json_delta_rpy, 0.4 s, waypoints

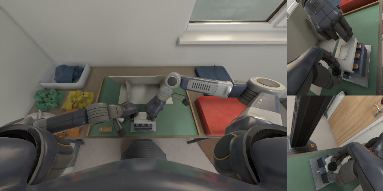R 294 -62 939, 0 0 -100, -71 71 0, 22, tips 16 27 124, 24 66 126, 6 64 126, -10 40 66, -21 39 59. L 289 68 938, 0 0 -100, -65 76 0, 22, tips 15 -28 125, 24 -64 126, 7 -65 126, -10 -40 66, -22 -39 59. Base. Head 0 58. Camera 102 0 1472, 53 0 -85, 0 -100 0

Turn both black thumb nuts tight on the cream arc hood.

{"right": {"position": {"x": 0.7, "y": -0.1, "z": -0.3}, "rotation": {"roll": -0.2, "pitch": 0.2, "yaw": 12.0}, "grip": 0.05, "thumb": {"thumb_x": -1.0, "thumb_y": 4.0, "thumb_z": 0.0}, "index": {"index_x": 0.1, "index_y": -2.9, "index_z": -0.7}, "middle": {"middle_x": -0.1, "middle_y": -4.2, "middle_z": -0.4}, "ring": {"ring_x": -0.1, "ring_y": 0.2, "ring_z": 0.0}, "little": {"little_x": 0.3, "little_y": 0.4, "little_z": -0.2}}, "left": {"position": {"x": 2.1, "y": 1.1, "z": 0.1}, "rotation": {"roll": 0.2, "pitch": -0.3, "yaw": 12.2}, "grip": 0.05, "thumb": {"thumb_x": 0.8, "thumb_y": -9.4, "thumb_z": -1.9}, "index": {"index_x": -0.5, "index_y": 4.0, "index_z": -0.4}, "middle": {"middle_x": 0.0, "middle_y": 5.6, "middle_z": -1.9}, "ring": {"ring_x": 0.0, "ring_y": 0.0, "ring_z": -2.0}, "little": {"little_x": 0.0, "little_y": -0.2, "little_z": -0.2}}, "base": {"forward": -0.1, "left": 0.0, "turn_left": 0.0}}
